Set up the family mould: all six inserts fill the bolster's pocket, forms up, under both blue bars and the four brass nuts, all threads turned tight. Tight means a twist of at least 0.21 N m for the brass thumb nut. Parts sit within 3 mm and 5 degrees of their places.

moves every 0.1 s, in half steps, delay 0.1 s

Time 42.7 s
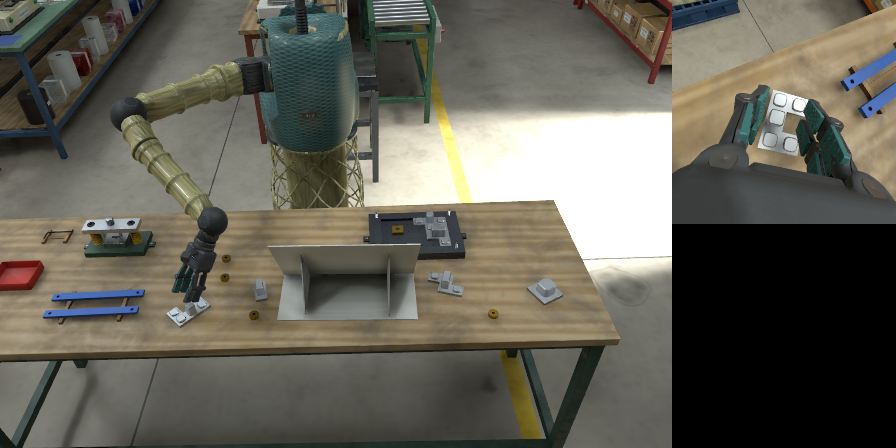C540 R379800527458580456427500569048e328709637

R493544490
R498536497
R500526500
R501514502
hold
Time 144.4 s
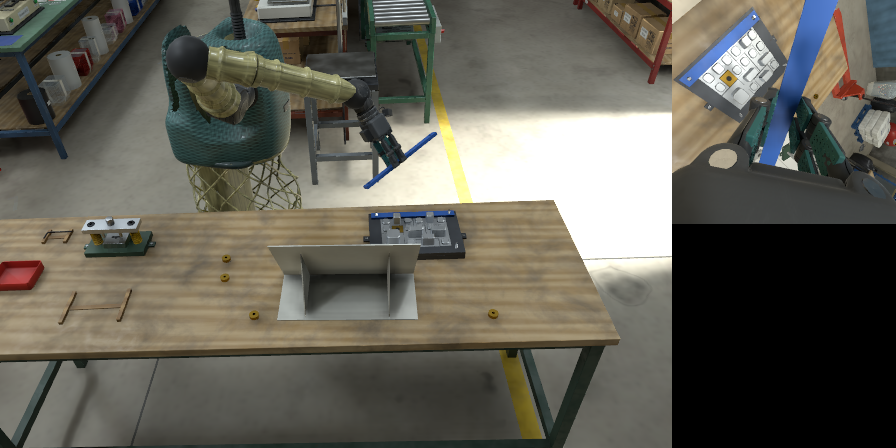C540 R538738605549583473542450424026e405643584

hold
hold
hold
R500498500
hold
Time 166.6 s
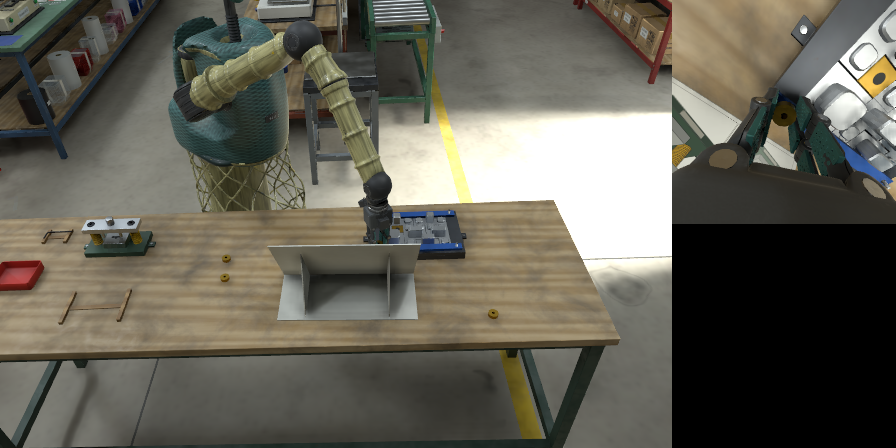C540 R523806584500600499598500522025e471660647

R501504502502590499500e499502491
R501504502502592499500e496500491
R501504502502590499500e497502492
R501504502502590499500e497502492
R501504502502590499500e498502494
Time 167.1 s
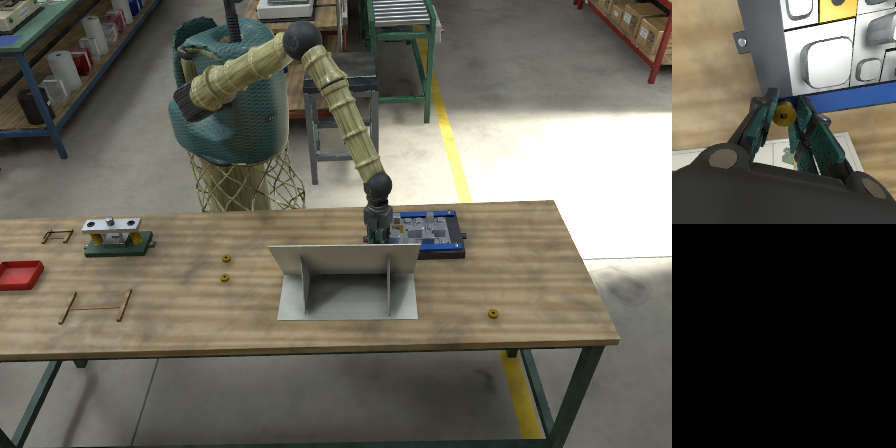C540 R523807584500600499586500449025e471660647

R501504502502592499500e500502496
R501504502502590499500e500502496
R503504501502590499500e498500494
R503504501502590499500e498500494
R501504502500590500500e503502501
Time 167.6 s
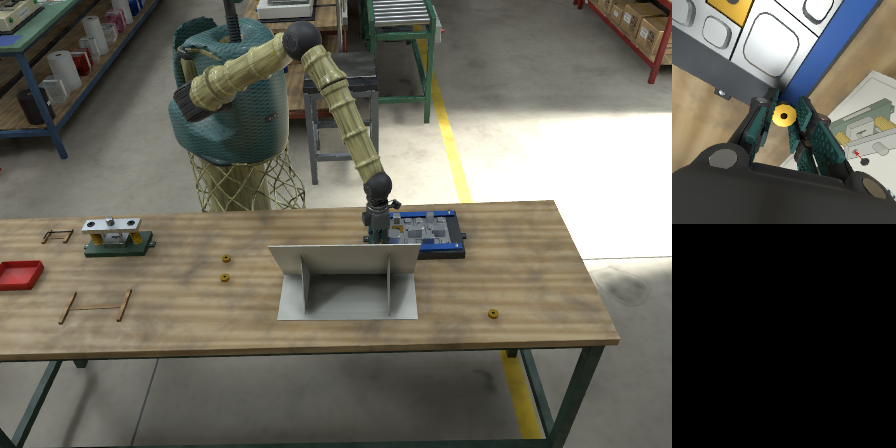C540 R523807584500600500520500402025e471660646

R501504502500590500500e504504502
R503504501502576499510e500502496
R501504502502544499509
R500504500500498500500
R500500500500444500500e477490465
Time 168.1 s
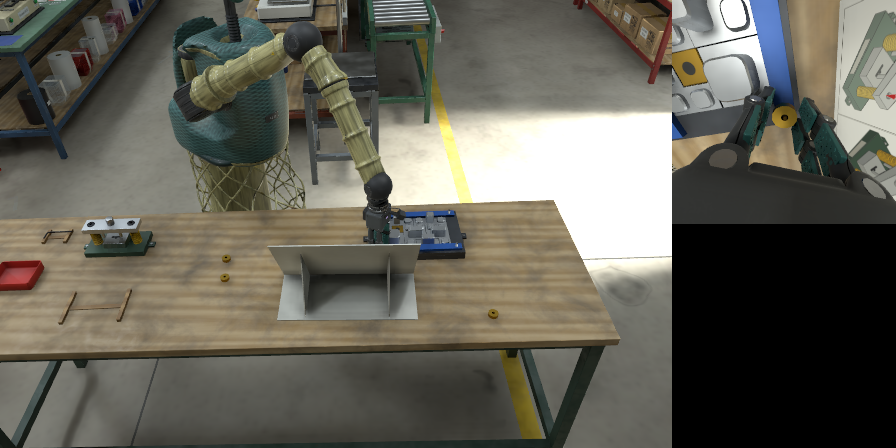C540 R523807584500600500453500411034e471660646

R500498500500406500500
R499498498500394500500
R497498499500392500500e458488439
R501498502499392498500
R500498500499390498500
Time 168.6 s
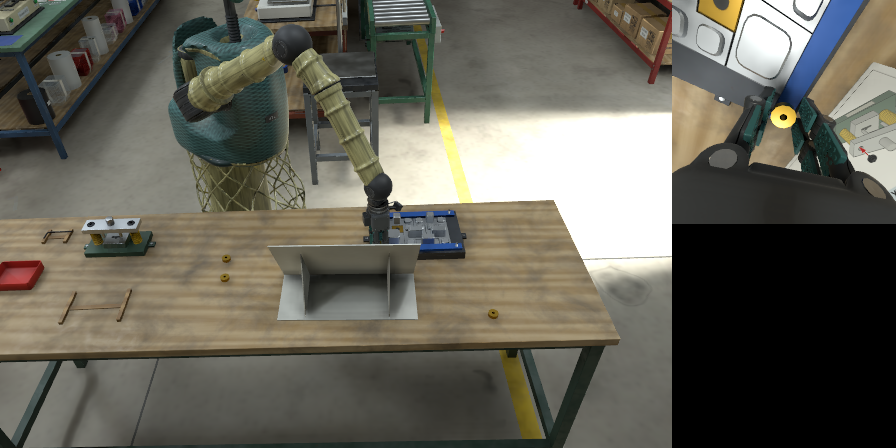C540 R523807584500600500529500404034e463657634

R498500501500390500500e458502439
R500500500498392501500
R500500500498392501500e458508439
R500498500500392500500
R500498500500392500500
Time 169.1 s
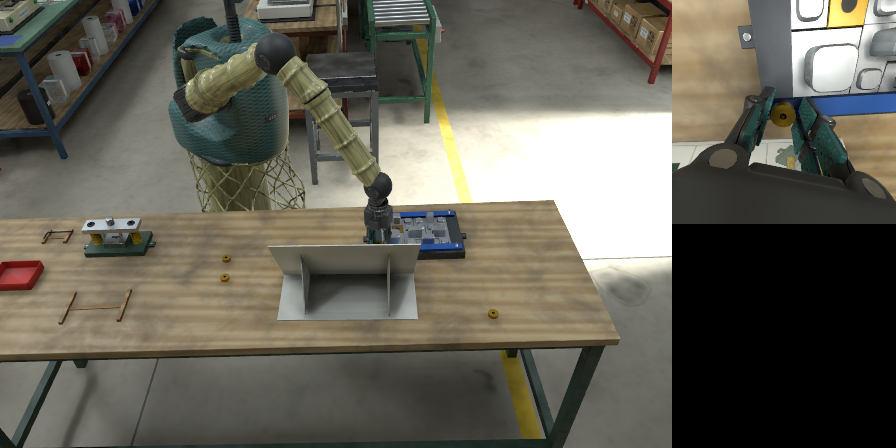C540 R523807584500600499597500476034e452658618

R500500500500392500500
R499500503500390500500e456524440
R500500500500392500500
R499498498498392501500
R500498500498392501500e461530447
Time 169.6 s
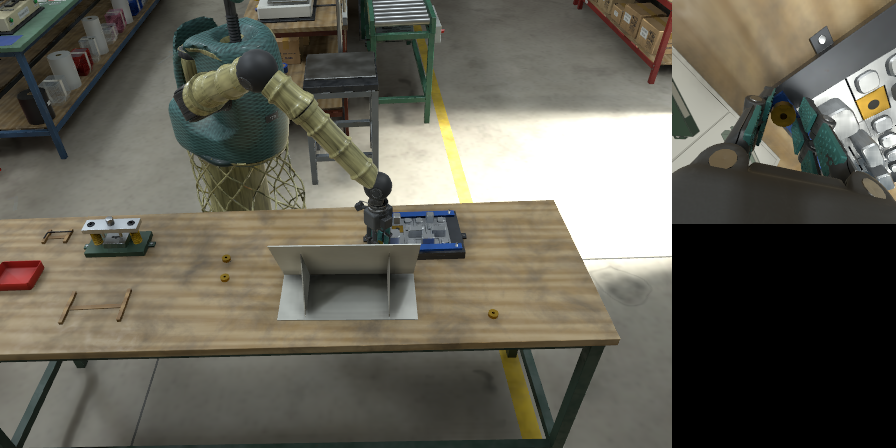C540 R523807584500600500571500570034e441663603

R499500503500392500500
R500500500500392500500
R500502500500390500500
R500498500500392500500e467538460
R498500501500392500500
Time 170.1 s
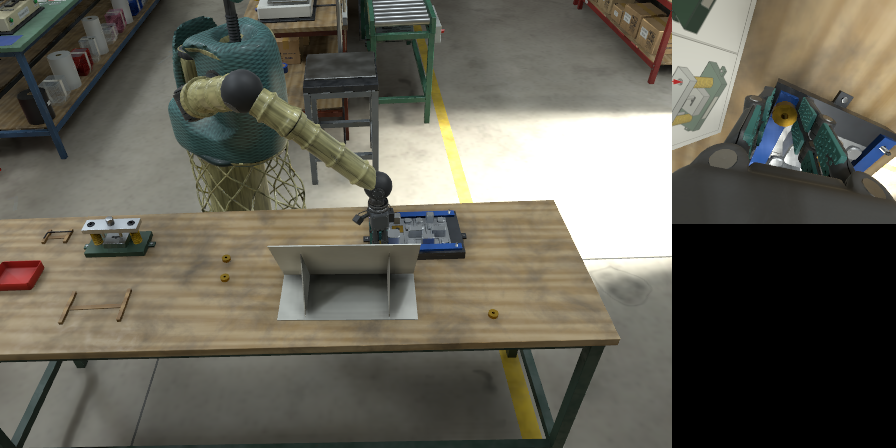C540 R523807584500600500468500595034e429673588

R500500500500392500500e470538465
R500500500500392500500
R500500500500392500500e474534471
R498500501499390498500
R500498500499392498500e478532476
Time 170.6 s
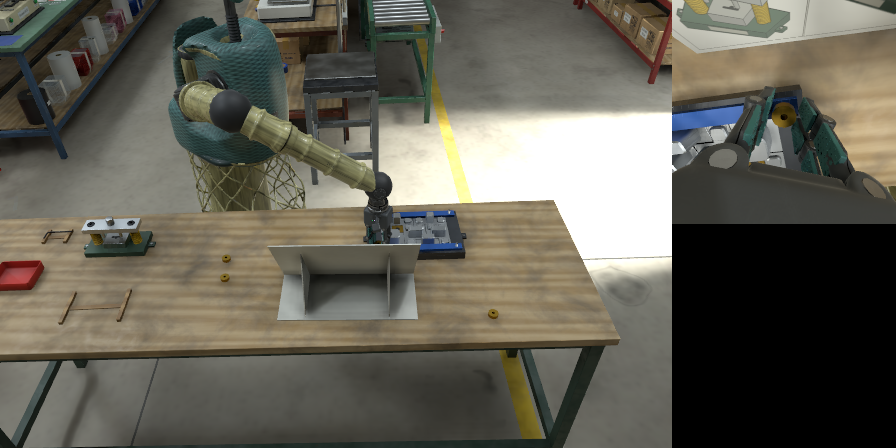C540 R523807584500600500405500532034e423681581

R501500502498390501500
R501500502498392501500e484532482
R501500502500396500500
R498500501500396500500e482528483
R498498501500396500500
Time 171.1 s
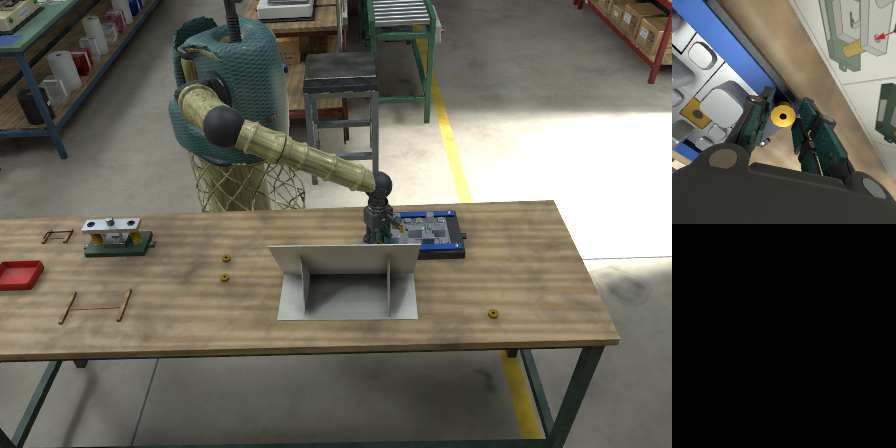C540 R523807584500600500422500437034e418689576

R500500500500404500487e487524487
R501500502500442500500
R500500500
R499500498500498500500
hold
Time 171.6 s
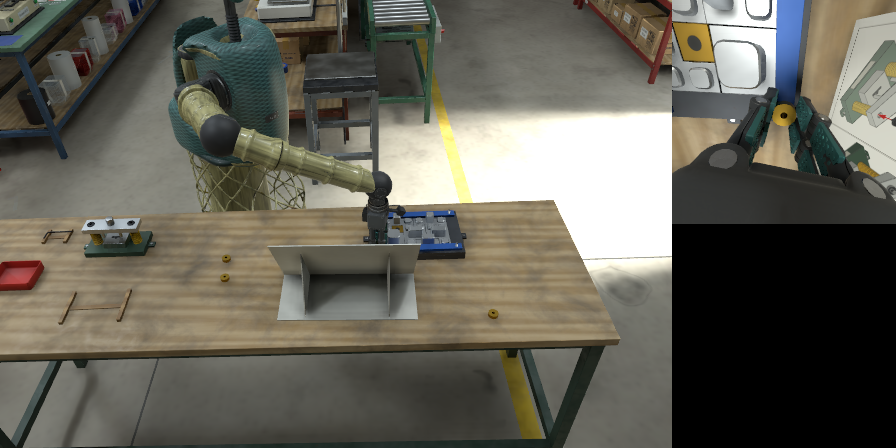C540 R523806585500600500477500403026e416694574

R499500498500500500494
hold
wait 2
R499500498500544500500e505492504
R499500498500588500500
R499500498500606500500e513476513
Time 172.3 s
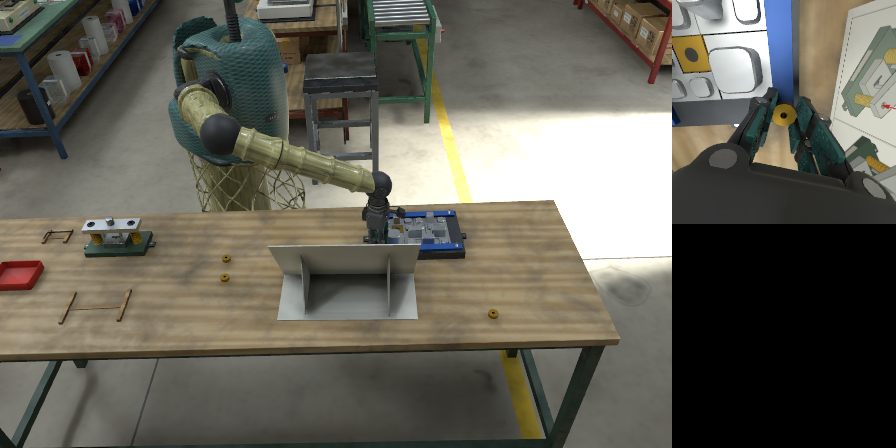C540 R523806585500600500457500410026e416693574

R499500498500606500500
R499500498500608500500e515472516
R499500498500610500500
R499500498500612500500e517468520
R499500498500610500500
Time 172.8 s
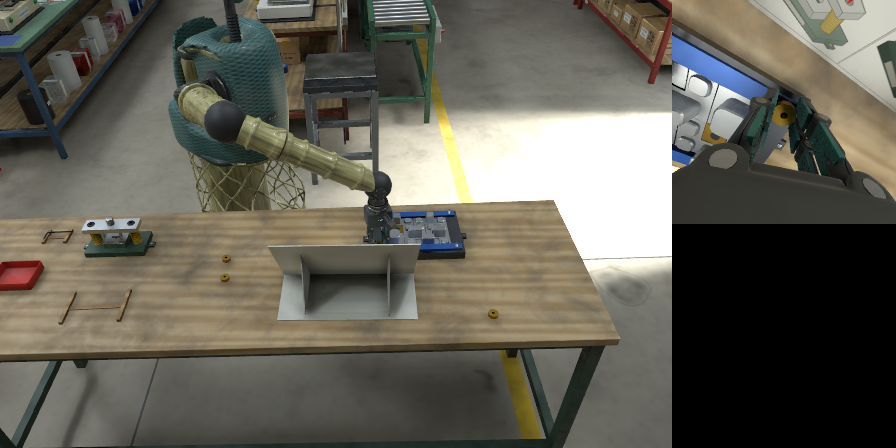C540 R523806585500600500401500486026e420686578

R499500498500610500500e522468524
R500500500500610500500
R500500500500610500500e526466529
R500500500500610500500
R500500500500610500500
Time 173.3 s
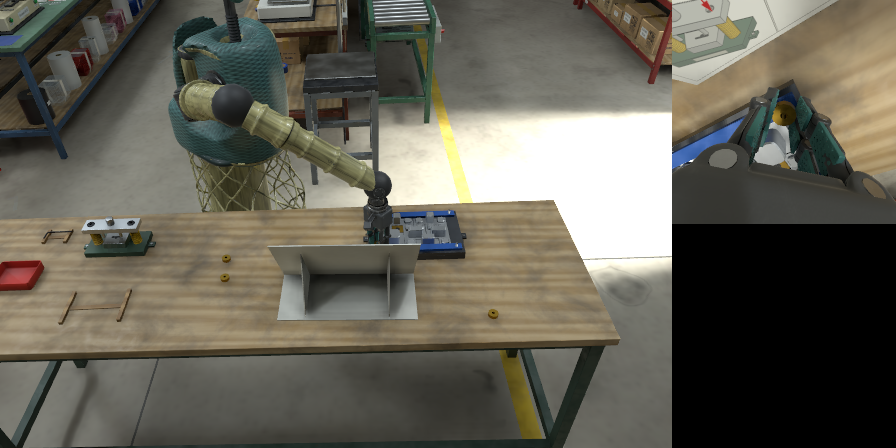C540 R523806585501600500436501577026e425677584

R500500500501608502500e531466537
R500500500501608502500
R500500500500608500500
R500500500500608500500e535468544
R502500499500608500500
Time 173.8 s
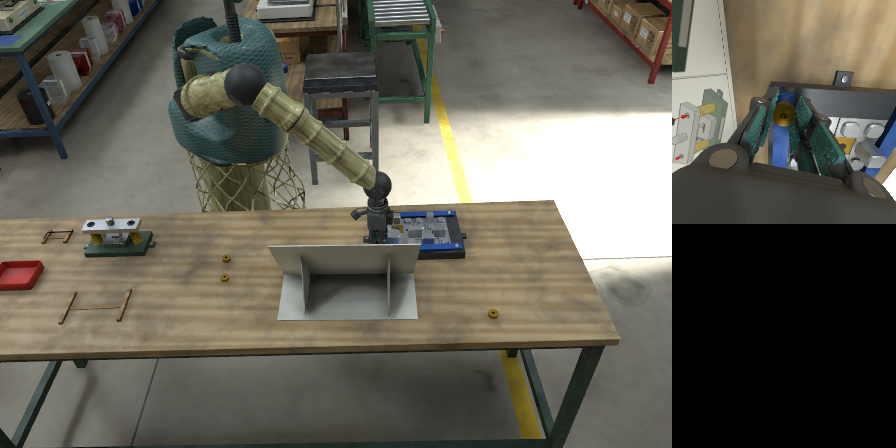C540 R523807585501600500532500595026e434668595

R502500499500608500500
R502500499500608500500e539474553
R502500499500606500500
R500500500500606500500
R500500500500608500500
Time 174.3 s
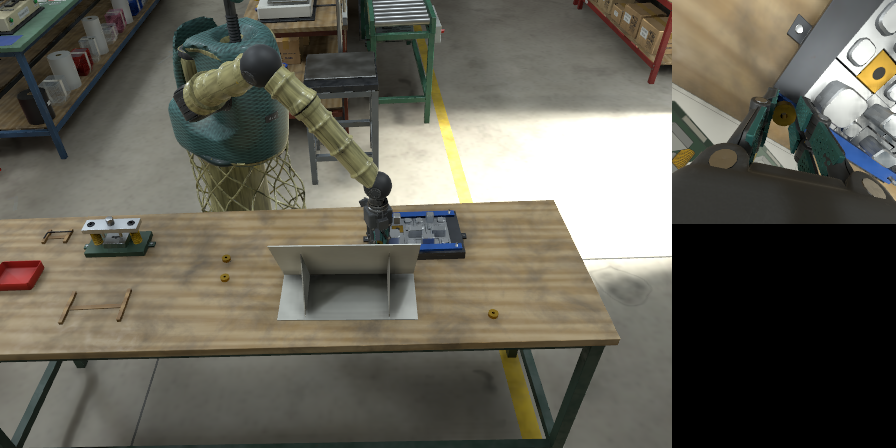C540 R523807584500600500597500523026e444661608

R500500500500608500500e541486557
R500500500500608500500
R500500500500608500500
R501500502500608500500e541496559
R501500502500608500500
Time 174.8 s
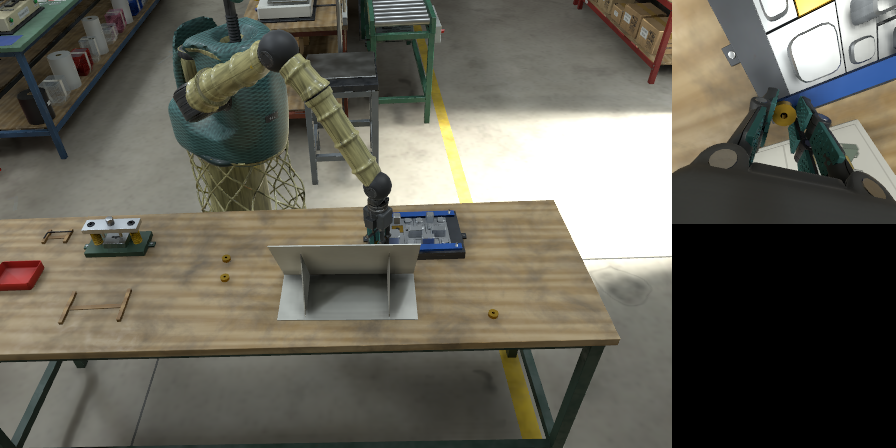C540 R523807584501600500571500430026e455657623

R500500500501606502500
R500500500501608502500
R501500502500610500500e541510559
R501500502500604500510
R500500500500572500508
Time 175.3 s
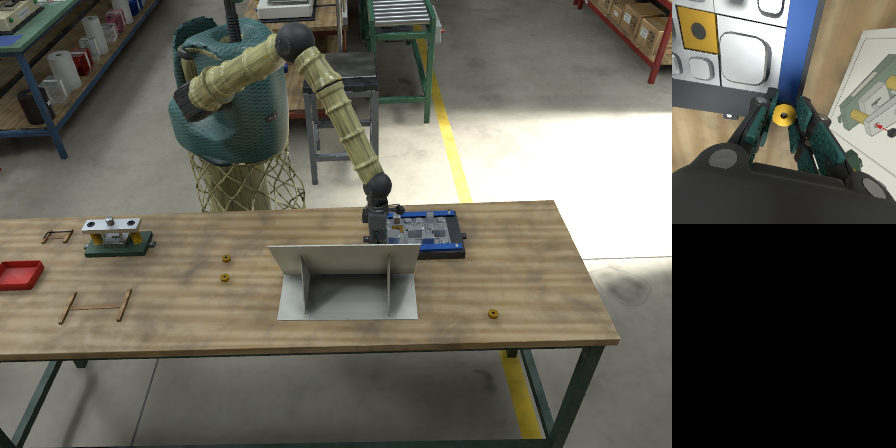C540 R523807584501600500478500403026e466658639

R500500500
R500502500498470501500
R500500500498422501500
R499500498500400500500e462488441
R500498500500394500500
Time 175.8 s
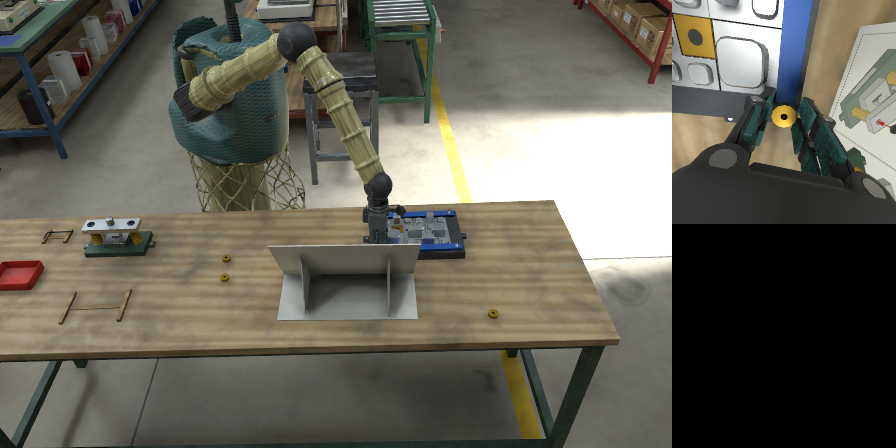C540 R523807584500600499493499400034e467658641

R500498500500394500500
R500498500500394500500e458498439
R498500501500396500500
R498500501498396501500e459504441
R500500500498394501500
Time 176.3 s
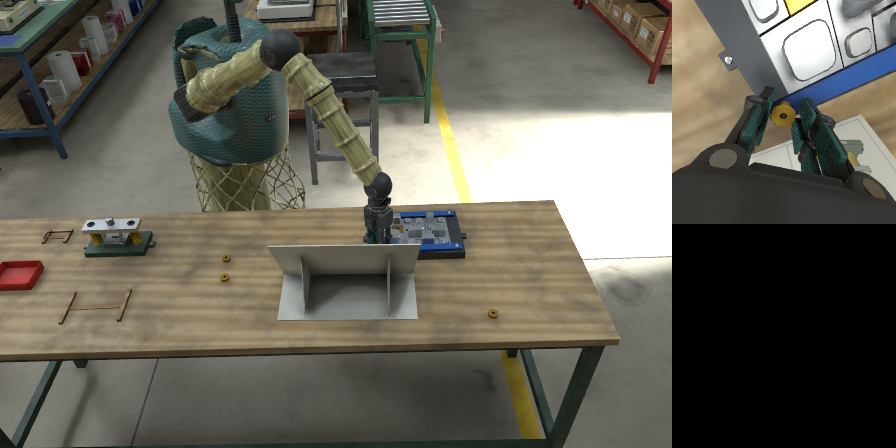C540 R523807584500600500579500439034e456657625

R500500500500396500500
R500500500500396500500
R500498500500394500500
R500498500500396500500e458520442
R501500502500396500500
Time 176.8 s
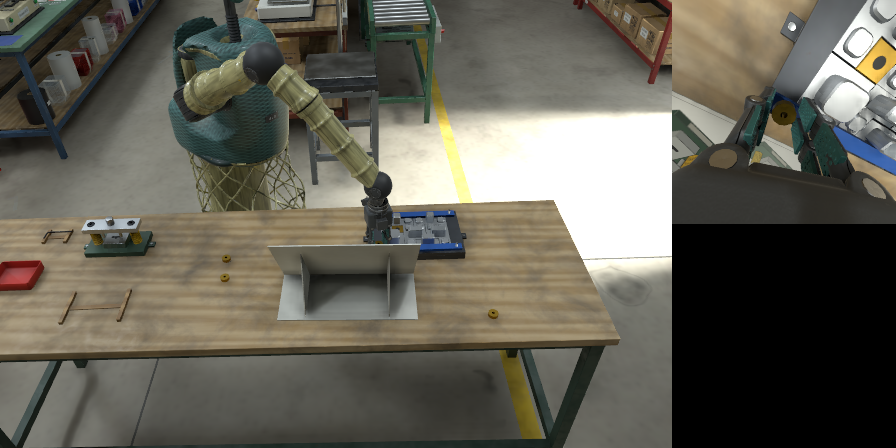C540 R523807584500600499594500533034e446660610

R500500500500396500500
R500500500500396500500e459530448
R498500501500394500500
R498500501500394500500
R500500500500396500500e466534455
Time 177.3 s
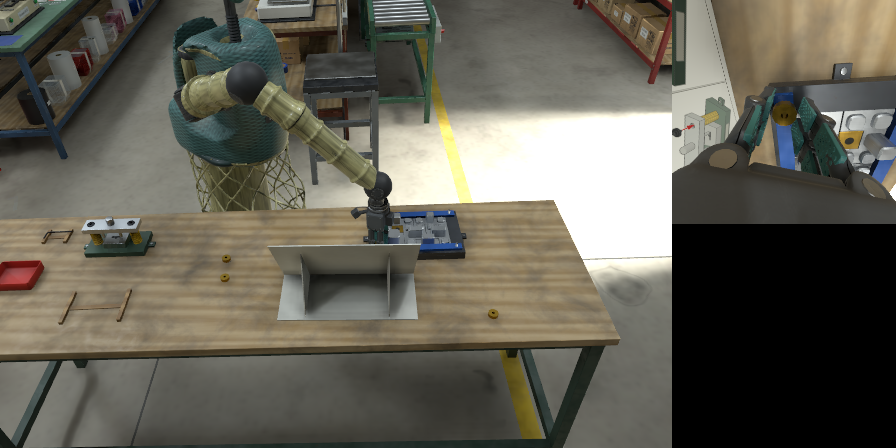C540 R523807584500600500524500597034e435667596

R501500502498396501500
R500500500497394499500e468536461
R500500500500394500500
R500500500500394500500
R500500500500396500500e474534471
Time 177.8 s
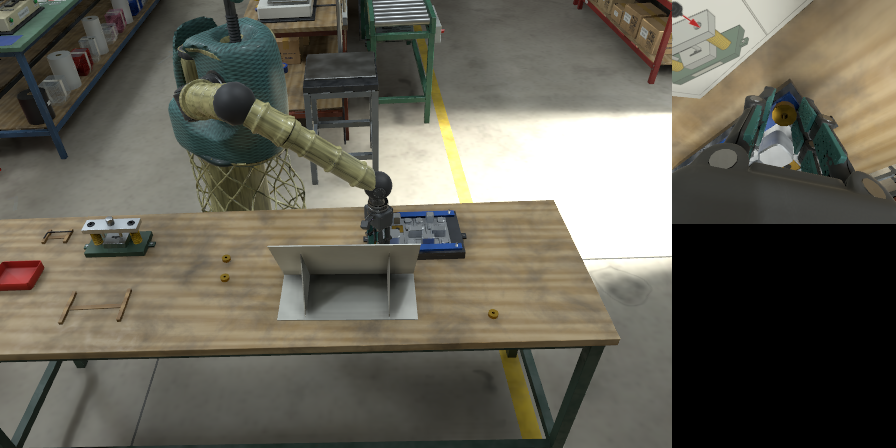C540 R523806584500600500432500574034e426676585

R499500503500396500500
R498500501500396500500
R500498500500394500500e480532477
R500500500500394500500
R500500500499394498500e483532480
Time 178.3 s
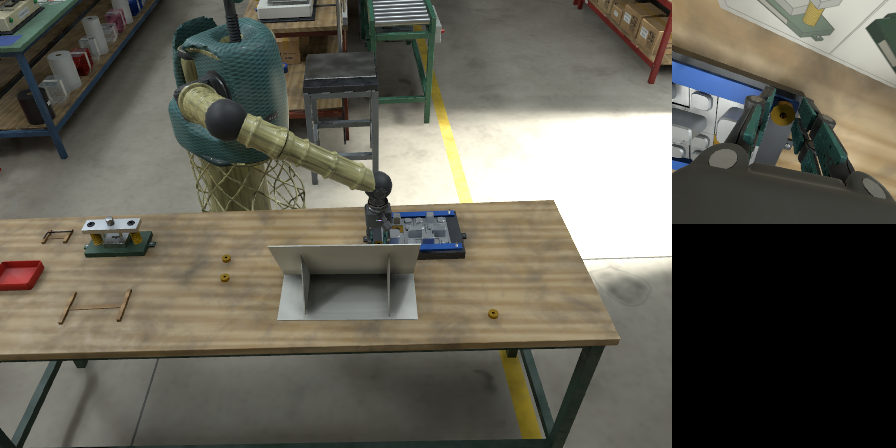C540 R523806584500600500403500475034e420687578

R501500502500396500500
R501500502498396501500e486528485
R500500500498394501500
R500500500500394500500e487526487
R500498500500396500487
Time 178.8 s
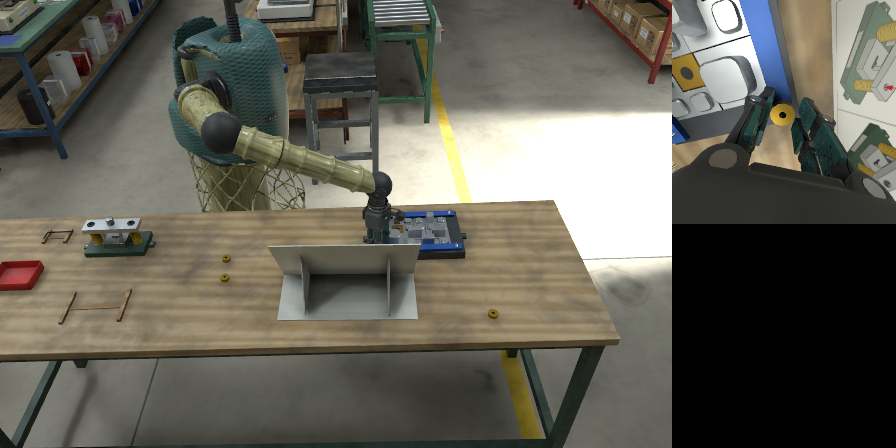C540 R523806584500600499458499409034e417693574

R498500501500430500500
R500500500500470500500
hold
hold
R499500498500544500500e501496502
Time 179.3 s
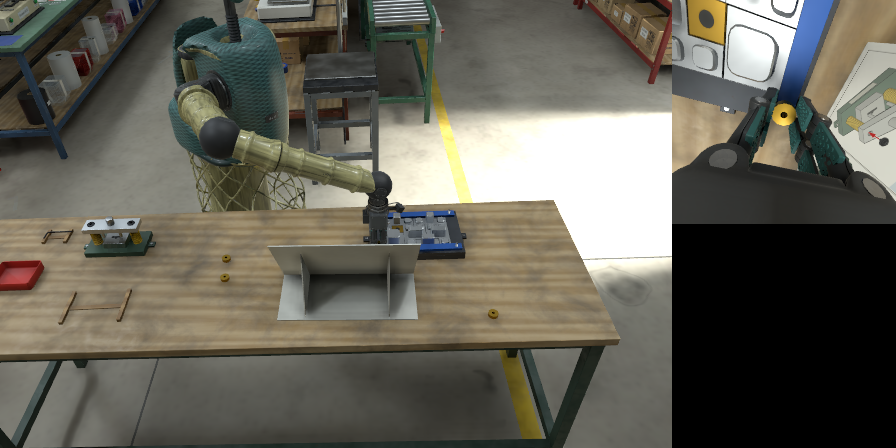C540 R523806585500600500500500400027e415696573

R499500498500588500500
R499500498500606500500e511480510
R499500498500608500500
R499500498500608500500e510474512
R499500498500610500500
